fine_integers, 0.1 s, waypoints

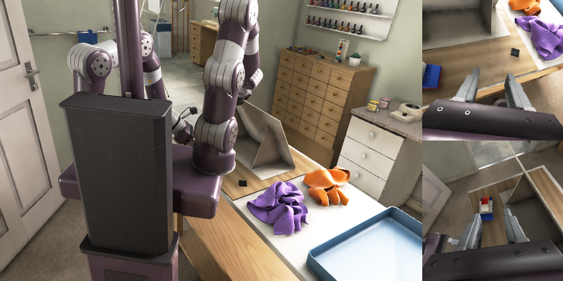R 444 -190 1093, 64 36 -68, 49 -87 -1, 41. L 341 -113 932, 17 -73 -67, -97 -22 0, 48. Base. Camera -697 -266 1549, 87 10 -49, 15 -99 5
44395,-18991,109263,-26225,-6747,-11336,4056,34076,-11338,93208,19389,-15434,8695,4809,0,0,0

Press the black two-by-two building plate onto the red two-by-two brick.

42975,-21015,112416,-26005,-6966,-11462,4056,31680,-18275,91790,19429,-15336,8784,4759,12,-24,6
